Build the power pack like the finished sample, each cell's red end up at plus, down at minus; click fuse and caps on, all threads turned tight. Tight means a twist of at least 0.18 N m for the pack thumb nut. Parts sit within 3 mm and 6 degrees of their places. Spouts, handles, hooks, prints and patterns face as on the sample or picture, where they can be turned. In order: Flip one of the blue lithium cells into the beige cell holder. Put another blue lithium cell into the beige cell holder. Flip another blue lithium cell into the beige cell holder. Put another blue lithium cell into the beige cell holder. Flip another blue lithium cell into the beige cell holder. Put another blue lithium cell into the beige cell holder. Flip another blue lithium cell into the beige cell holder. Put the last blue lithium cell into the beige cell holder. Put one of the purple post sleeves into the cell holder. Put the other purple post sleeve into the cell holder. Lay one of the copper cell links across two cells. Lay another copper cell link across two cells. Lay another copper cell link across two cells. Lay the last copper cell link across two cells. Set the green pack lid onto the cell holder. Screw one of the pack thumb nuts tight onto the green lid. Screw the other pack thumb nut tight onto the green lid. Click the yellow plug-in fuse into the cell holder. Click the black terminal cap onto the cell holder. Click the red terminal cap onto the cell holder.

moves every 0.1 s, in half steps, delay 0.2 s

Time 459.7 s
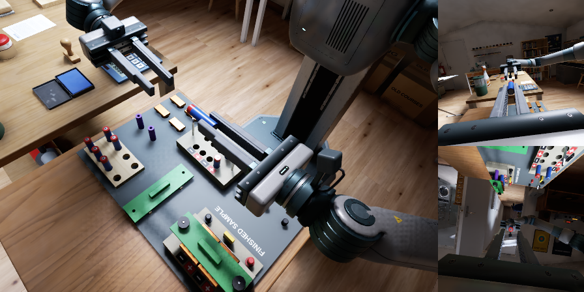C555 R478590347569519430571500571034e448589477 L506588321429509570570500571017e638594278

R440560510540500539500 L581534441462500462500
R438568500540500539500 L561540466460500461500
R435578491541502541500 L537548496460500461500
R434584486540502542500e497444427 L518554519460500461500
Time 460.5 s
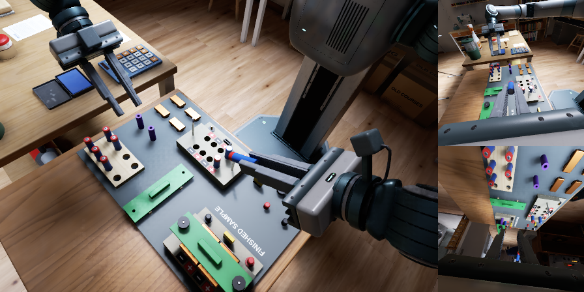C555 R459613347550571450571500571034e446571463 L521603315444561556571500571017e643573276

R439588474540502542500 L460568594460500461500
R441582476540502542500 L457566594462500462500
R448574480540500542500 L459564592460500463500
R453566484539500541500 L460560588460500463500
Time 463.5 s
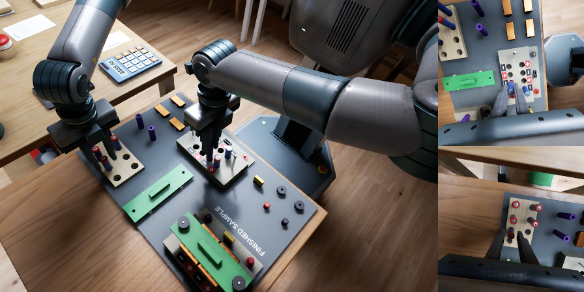C555 R439651339500600500571500571034e458568420 L506644347501600500571499570017e571555298

hold
R501498501500500500466
hold
hold
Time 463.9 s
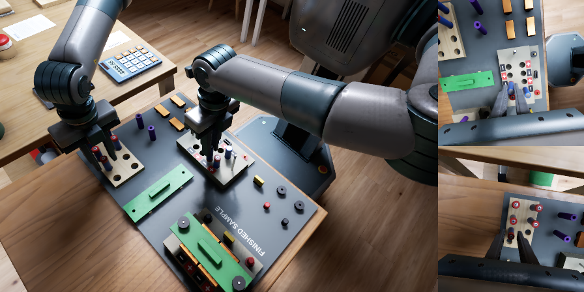C555 R439651339500600500571500571034e458568420 L506645347501600500571500570017e571555298

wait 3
L501498501
L501494501
L501490501
L501488501
L501488501
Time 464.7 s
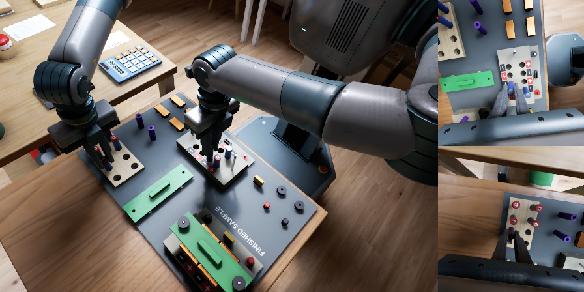C555 R439651339500600500571500571017e458568420 L506645347501600500571500570017e571555297

hold
hold
hold
hold
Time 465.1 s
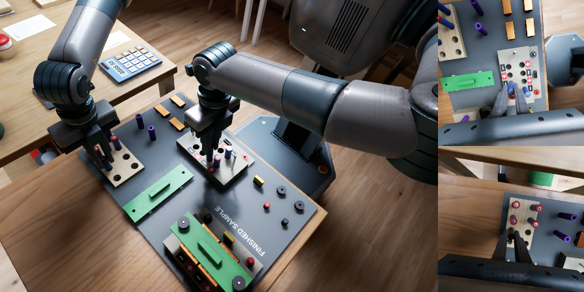C555 R439651339500600500571500571017e458568421 L506644347501600500571500570017e572554297

hold
hold
L503502500
L503508500
L503512500
L503514500
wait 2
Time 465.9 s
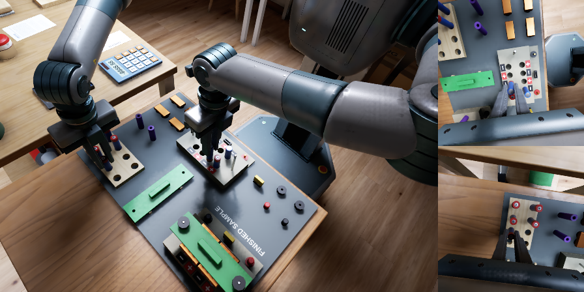C555 R439651339500600500571500571017e458568421 L506645347501600500571500570017e571555297

hold
hold
L501504501
L501510501
L501518501
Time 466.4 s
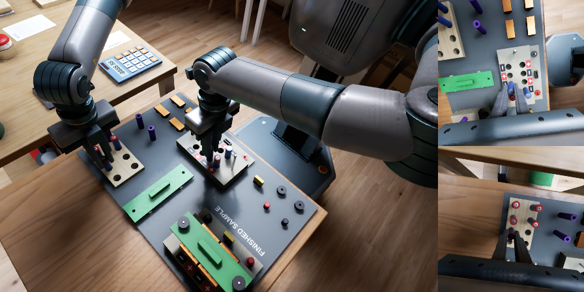C555 R439651339500600500571500571017e458568420 L507646347501600500571500570017e571556297

L503522500
L503520500
L503516500
L501508501
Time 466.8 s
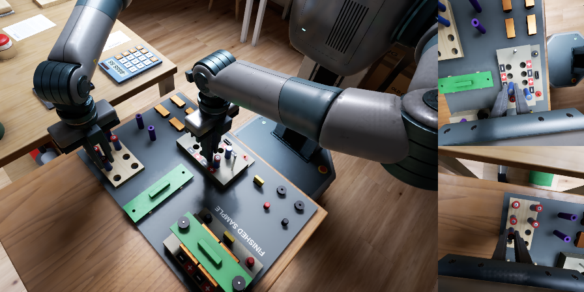C555 R439651339500600500571500571017e458568420 L507649347501600500571499570017e571558297

L501504501500500500510
hold
hold
hold
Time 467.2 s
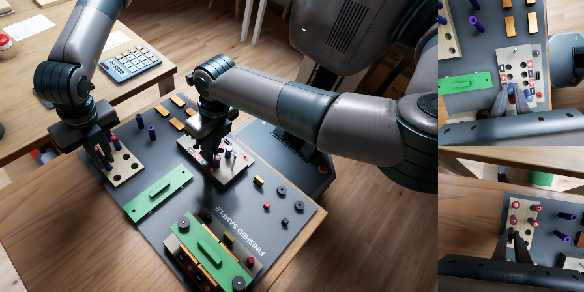C555 R439651339500600500571500571017e458568420 L507650347501600500571500570027e571559297

R501496501
R503480500
R506462503 L501494501
R521452506 L501480501503500503500e504490498
R543450509 L501460501507500507500
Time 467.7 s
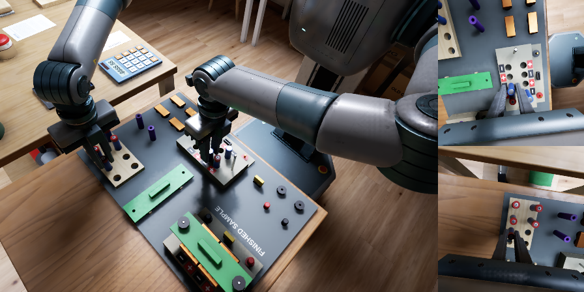C555 R439651339500600500571500571017e458567421 L507651347501600500571499570027e571559297

R576454515 L500440497515500516500
R603456521 L501426490524500524507
R626460526500500500500 L506418473531500531500
R639460529e495458523 L512412457535500535500
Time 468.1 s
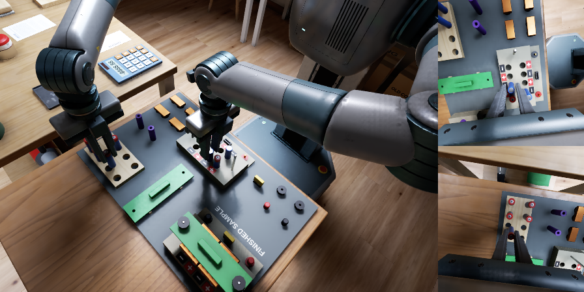C555 R445643340500600500571500571017e457561424 L506645347496600504571500570027e577556294

R643462531e500458511 L518406436538500538500
R644464532 L525404420538500538500
R646466533 L530400405538500538500
R647466532 L532400397538500538500
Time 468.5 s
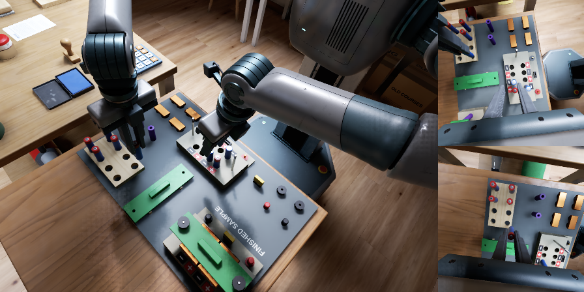C555 R465638344499600499571501571017e456554428 L508632340479595522571499570034e599558282

R647468532 L534402392538500538500
R647468532 L532406397538500538500
R644472532e524466468 L529416407537500539500
R637476531 L524426421536498538500e597552494
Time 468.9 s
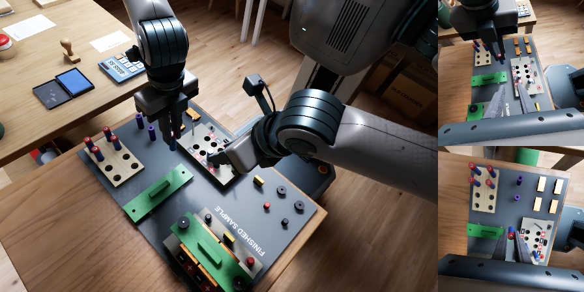C555 R488633348499600499571501571017e458549426 L512617324461582541571499570034e624565276

R621484527 L516444444533498535500e572548498
R599494526 L510458463530498530500
R566504517 L505472480522500523500
R537510513 L501482490516500515500
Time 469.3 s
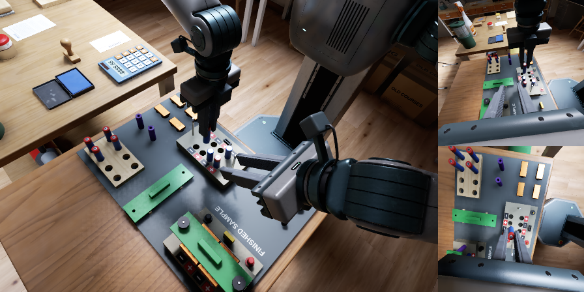C555 R508630353499600500571501571017e462544421 L516606312446564555571500570034e638572275

R516512506
R507510504
L500496503
hold
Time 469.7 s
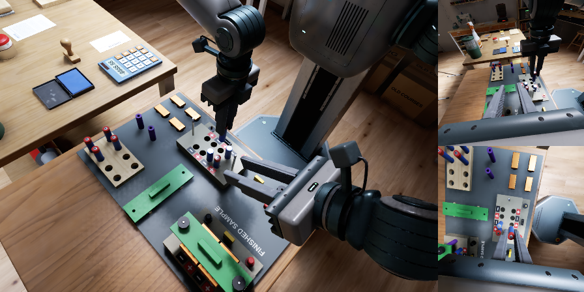C555 R515631354500600500571500571017e463545419 L517604310441554560571500570034e641576275

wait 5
R499498504 L499498504
hold
hold
hold
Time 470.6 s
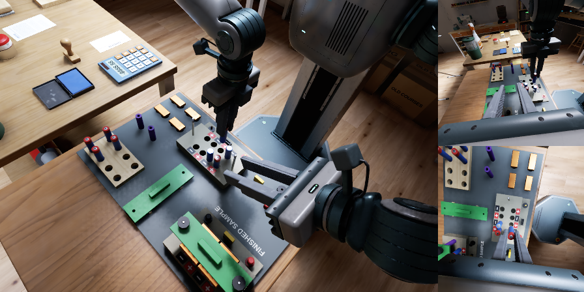C555 R515632354500600500571500571017e463545419 L516603310441554560571500570034e641576275

hold
R500510503
R499524504
R499542504
R499552504
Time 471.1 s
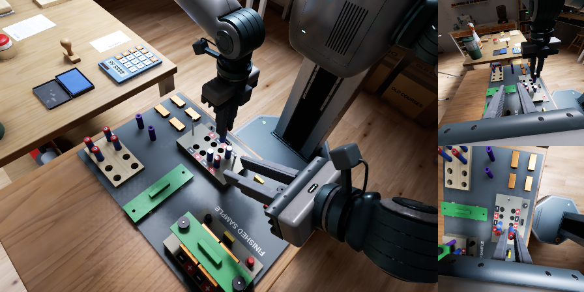C555 R515632354500600500571500571017e463546419 L516603310441554560571500570034e641576275

R500556503
R500554503
R500542503
R500530503
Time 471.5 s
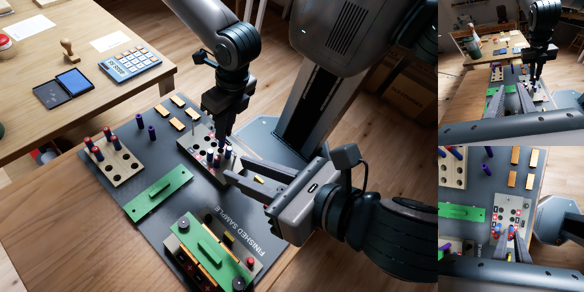C555 R514640355500600500571500571017e462551418 L516603310441554560571500570034e641576275

R500516503
hold
hold
hold
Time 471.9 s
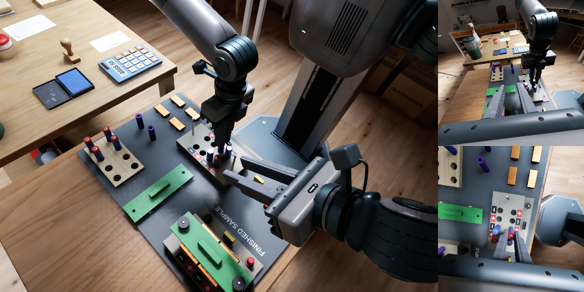C555 R514645354500600500571500571017e462554417 L516603310441554560571500570034e641576275

hold
R500504503
R500510503
R500518503
R499522501
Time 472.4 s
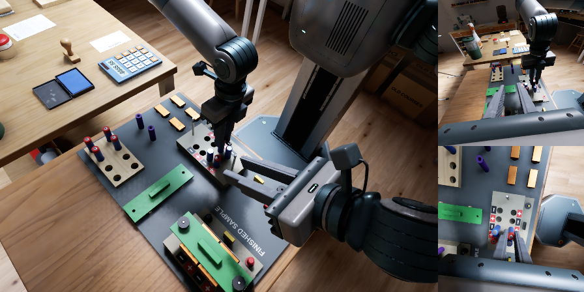C555 R515646354500600500571500571017e462555417 L516603310441554560571500570034e641576275

R500520503
R500514503
R500508503
R500504503500500500510
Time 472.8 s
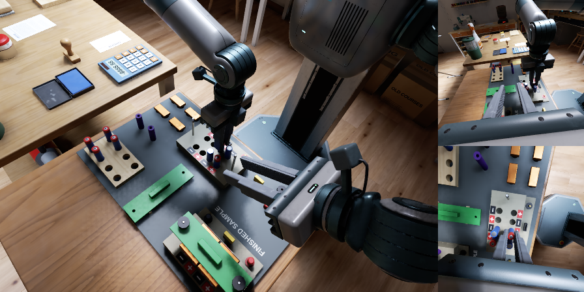C555 R514649354500600500571500571017e462557417 L516603310441554560571500570034e641576275

hold
hold
hold
R500494503
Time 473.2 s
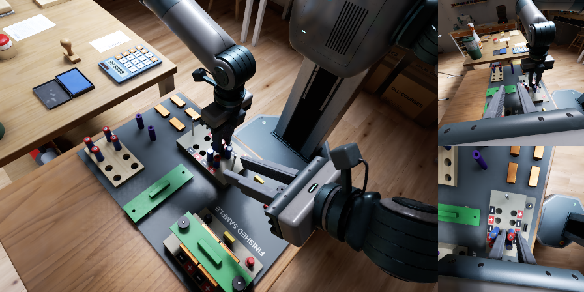C555 R514650355500600500571500570027e462557416 L516603310441554560571500570034e641576275

R500476503
R494454503e503470506
R479436502
R455428502500500500507
R420438505
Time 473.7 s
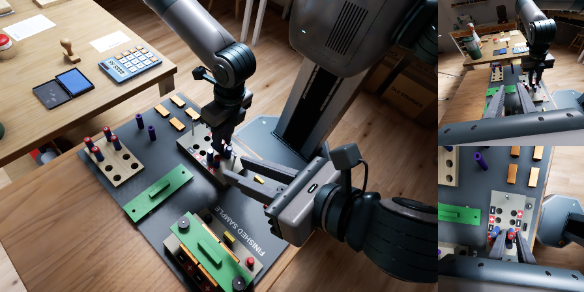C555 R514646355500600500571500571027e462554418 L516603310441554560571500570034e641576275

R387452505
R363470507
R350482506
R345492507e472512563
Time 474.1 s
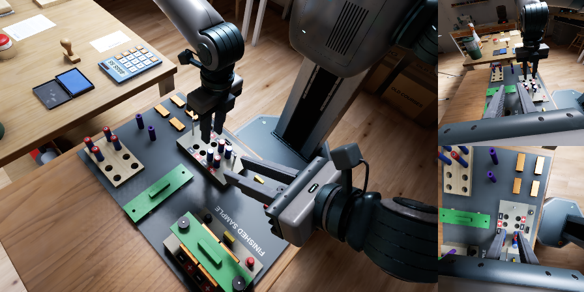C555 R502637355500600500571500571034e458550427 L516603310441554560571500570034e641576275

R345498507
R345504507
R345506507
R345512507
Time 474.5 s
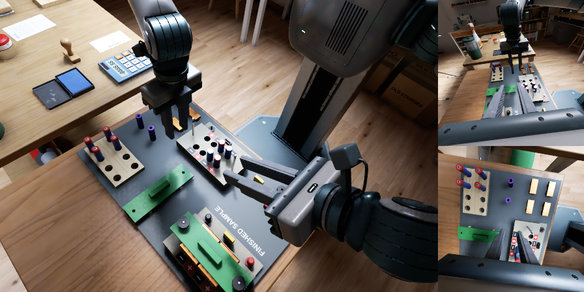C555 R478636355501600500571499571034e453553436 L516603310441554560571500570034e641576275

R347514506
R363518507
R386522506
R424524506
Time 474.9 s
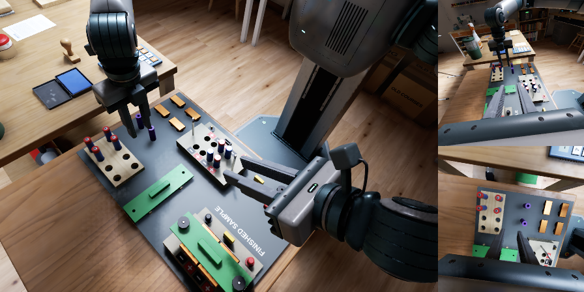C555 R455638356501600500571499571034e451557440 L516603310441554560571500570034e641576275

R456524503
R482518502
R493512502
hold
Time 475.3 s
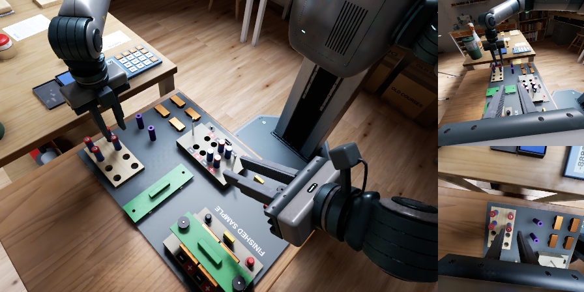C555 R442642356501600500571499571034e451560440 L516603310441554560571500570034e641576275

hold
hold
hold
R501508499
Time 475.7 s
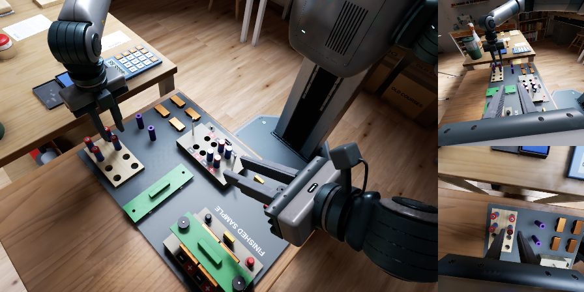C555 R442643356500600500571500571034e451561440 L516603310441554560571500570034e641576275

R500520497
R500534497
R499542499e502522486
R500540500
R501532501
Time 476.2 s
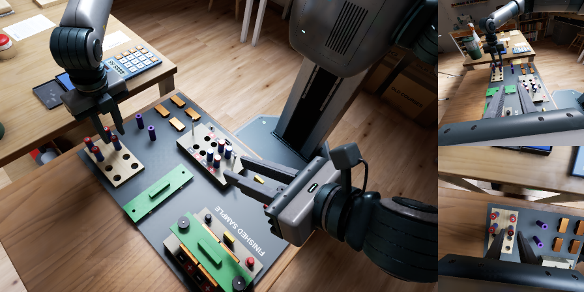C555 R442647355500600500571500571034e451563439 L516603310441554560571500570034e641576275

R501518501
hold
hold
hold
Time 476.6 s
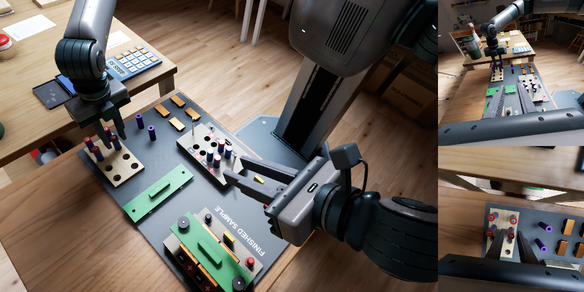C555 R442651355500600500571500571034e451565438 L516603310441554560571500570034e641576275

R500500503499500501466
hold
hold
R500498503
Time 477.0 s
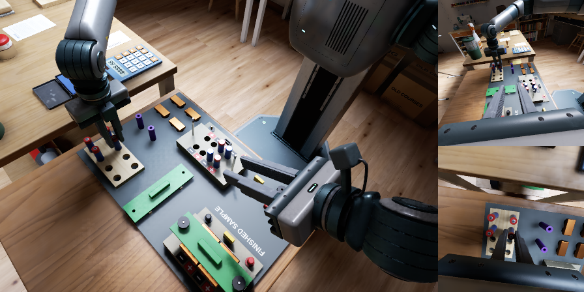C555 R442652355500600500571500571017e451565438 L516603310441554560571500570034e641576275

R500488503
R501472501
R503460500496500496500
R507462498490500491500
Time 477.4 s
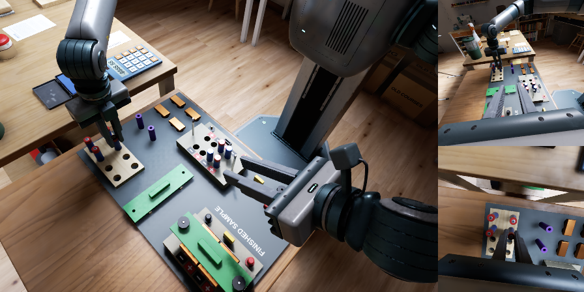C555 R441651355500600500571501571017e451564439 L516603310441554560571500570034e641576275

R510468498482500481500
R515472495473500473500
R521466492467500467500
R528458490463500463500
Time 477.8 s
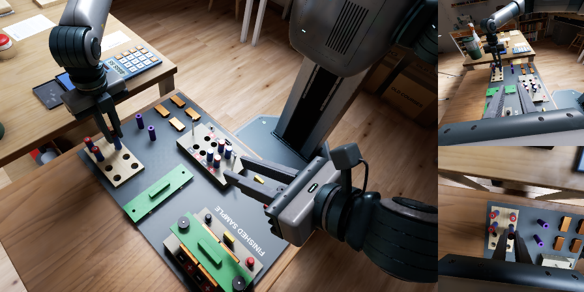C555 R443646355507599492571500571017e450564444 L516603310441554560571500570034e641576275

R536448487462500462500
R543438488462500462500
R550428487462500462500
R558418488462500462500
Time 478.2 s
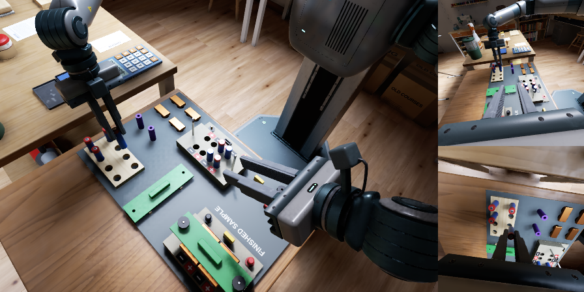C555 R448639353526593474571500570017e447569454 L516603310441554560571500570034e641576275

R565410486462500462500e494524554
R569404487462500462500e497522554
R572398487462500462500
R573394486460500461500
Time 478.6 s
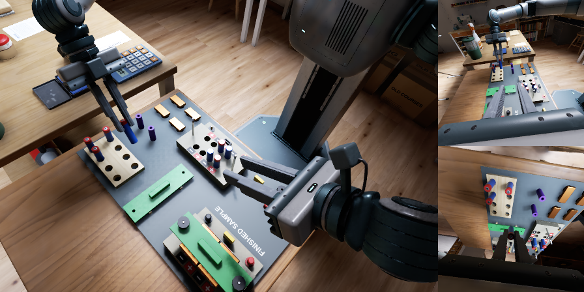C555 R457626350543579456571501570017e446572464 L516603310441554560571500570034e641576275

R573394486460500461500 L500496503503500503500
R573396486460498461500 L497494506506500508500
R570400486462498462500 L491486513515500516500
R567404486463500461500 L480476525522500523500
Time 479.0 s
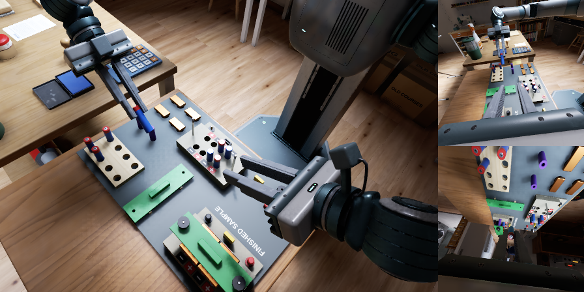C555 R468610348557558442571501570017e446577471 L516603310440553561571500570034e641576276

R563412485463500461500 L465462541530500530500
R557420485460500461500e506560511 L446446559534500534500
R550432484460500461500e509568505 L432438571537500537500
R543444485462500462500e513580498 L427434577537500537500
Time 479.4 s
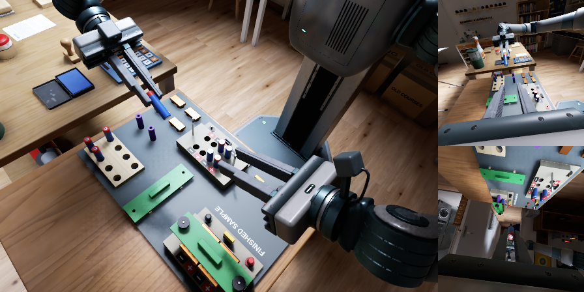C555 R478597345566533433571500570017e447584474 L512599315434536567571500570034e640583276

R536454484466500466500 L435440568535498535500
R530466485472500471500 L450452555531498531500
R528476485479500481500 L465468538524498524500
R523486483487500488500 L477480528515500516500
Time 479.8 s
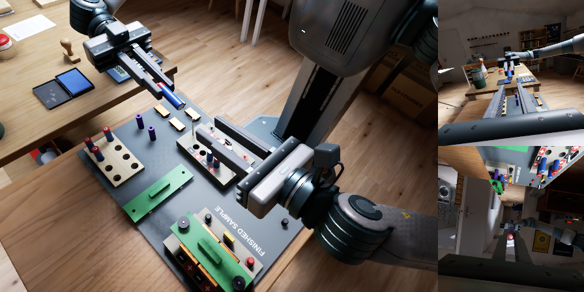C555 R484589343570508429571500570017e449595474 L501590326430510571571500570034e632595278

R521492486 L485488519509500508500
R515496489 L492494512504500504500
L496496507
hold
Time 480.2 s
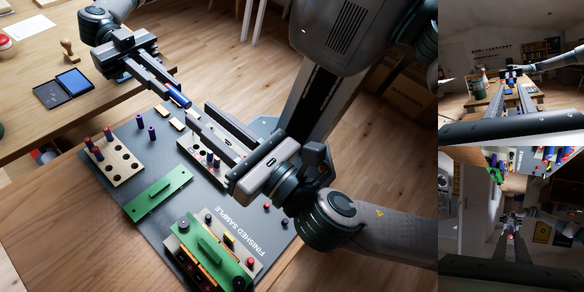C555 R487588340570500429571500570017e450600472 L497587329430501571571500570034e629601279

R503498500
hold
hold
hold
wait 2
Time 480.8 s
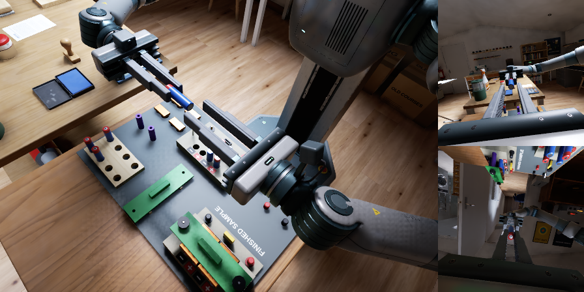C555 R487588340570500429571500570017e450600471 L497587330430500571571500570034e629601279

R504498501 L503498500
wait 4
L497500506
L492502512
L484504521
L477502525
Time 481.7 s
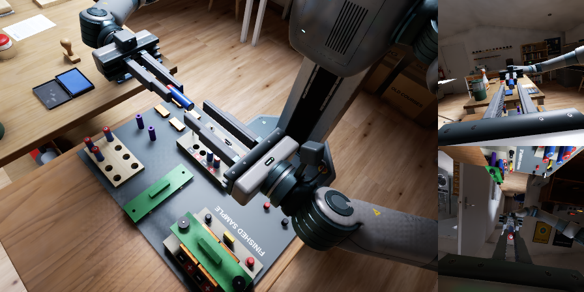C555 R488588340570500429571500570017e450600471 L497587330429500571571500571034e628601279

L474500528
R501496501 L474498528
L481498523
L487498518
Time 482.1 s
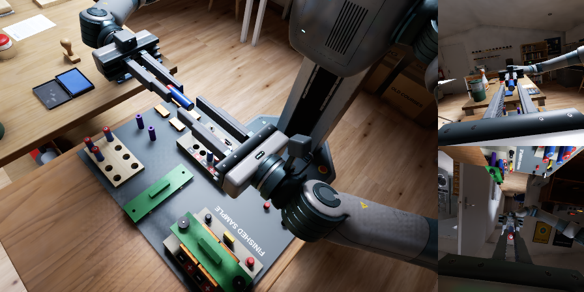C555 R487588340570500429571500570017e450600471 L493588334430500571571500570034e624602280

hold
L497498506
hold
hold
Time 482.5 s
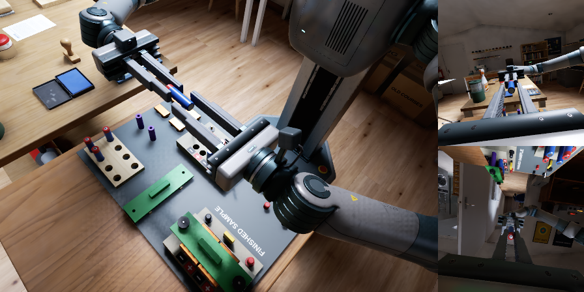C555 R487587340570500429571500570017e450600471 L491588336430500571571500570034e622602280

L501498501500500500466
hold
hold
hold
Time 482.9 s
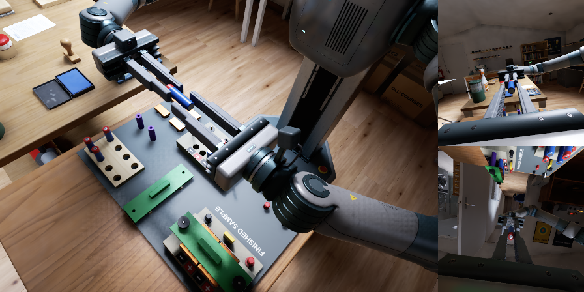C555 R487587340570500429571500570017e450600471 L491588336430500571571500570017e622601280

R501498501500500500517
hold
hold
hold
R495500509501500501500 L511498494
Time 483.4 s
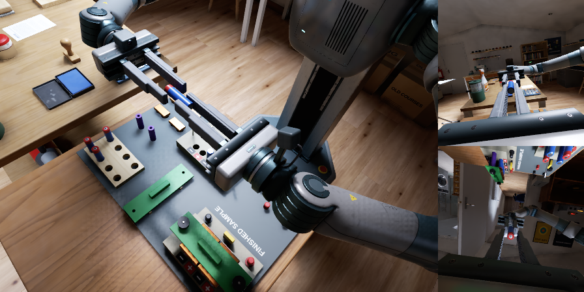C555 R487587340570500429571500570034e450600471 L491588336430500571571500570017e622601280

R483500522503500503500 L526498478
R468504535507500510500 L549498455499500499500e548490492
R457508544516500518500 L575500430496500496500
R448516547527500527500 L594504412488500489500
R442524545534500534500 L609508399479500481500
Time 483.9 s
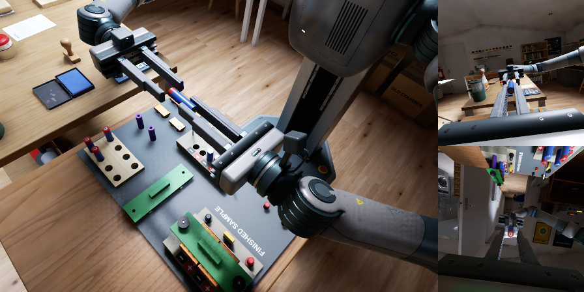C555 R484588343570503429571500570034e449597475 L495588332429501571571500571017e628600279

R438534538537500537500e486410506 L609514402473502473500
R435546530540500539500 L604520413467502467500
R432556521540500539500 L589530435465500465500
R428566513540500539500 L572536463462500462500
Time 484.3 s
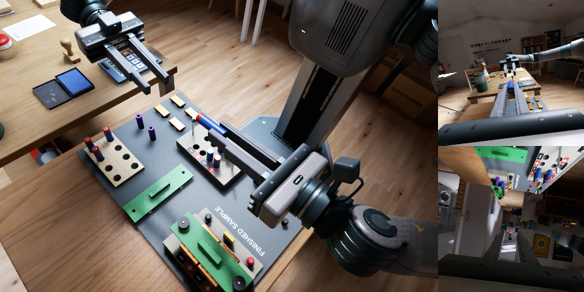C555 R475592349568526431571500570034e447584478 L511590317430515570571500571017e643591277

R427574506540500539500 L552544494462500462500
R425580499540500539500 L532550524460500461500
R422586493541502541500 L513556550460500461500
R420590489541502541500e500474443 L497560574460500461500e442434493
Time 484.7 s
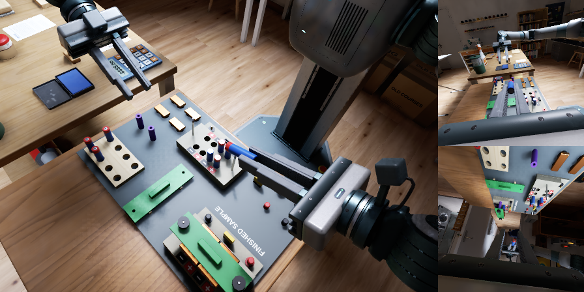C555 R465602351560553440571500571034e446576472 L521596311436541565571500570017e648580276

R422590488540502542500e505460412 L484564591460500461500e416430494
R422592488540500542500e509462405 L476568606460500461500
R424586485541500541500 L470568616460500461500
R427584488541500541500 L465568620462500462500
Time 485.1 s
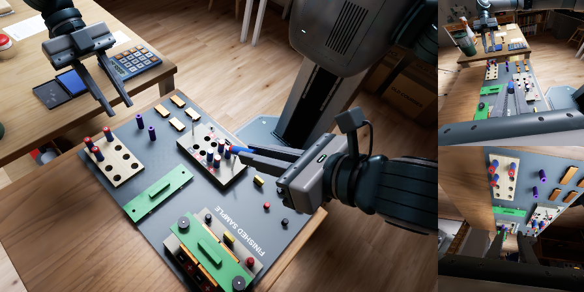C555 R452617349546575453571500570034e446570460 L521605322447566553571500570017e638569275

R434578489540500539500 L464564619462500462500
R440570491539500541500 L464562613462500462500
R449564494539500541500 L468558603459500462500
R456554498539500541500 L471554593459500462500
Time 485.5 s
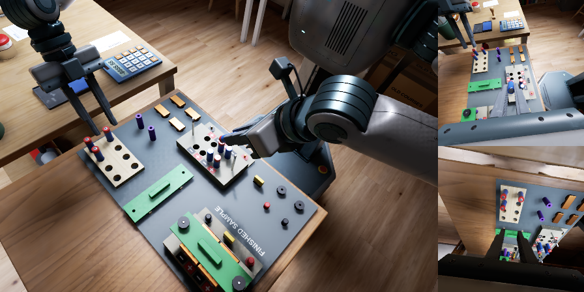C555 R441630347529591472571499571034e449566445 L515616340464585538571499570017e613559278

R466542499536500538500 L478548577459500462500e323438587
R476532502533500535500 L484542562462500462500e338446593
R485524502524500527500 L489534544465500465500
R492522503516500518500 L497526530468500470500
